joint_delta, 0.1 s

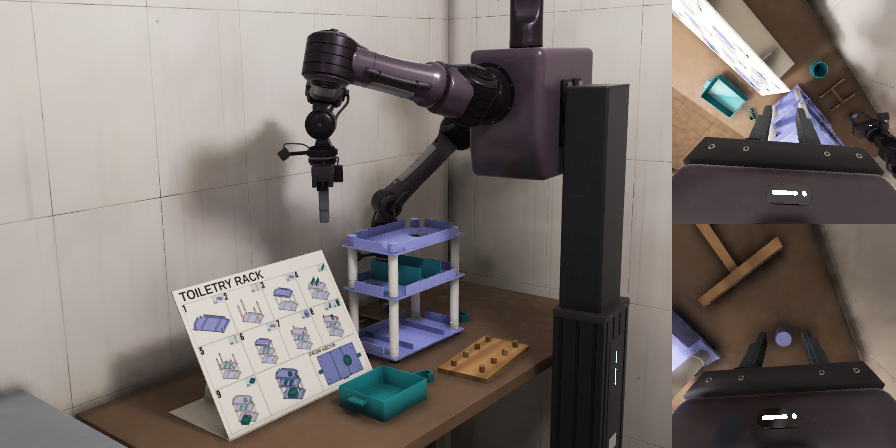R joints 70 8 -127 55 -46 4 -95, 504 -107 25, 0 0 -100, 86 -50 0, 50. L joints 122 59 -125 119 -76 10 3, 415 271 349, 0 -1 -100, 61 -79 0, 34. Torso joints 877. Base. Camera -673 1607 685, 61 -77 -20, -79 -62 -3

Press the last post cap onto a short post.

R486490496477508503495500 B500500500
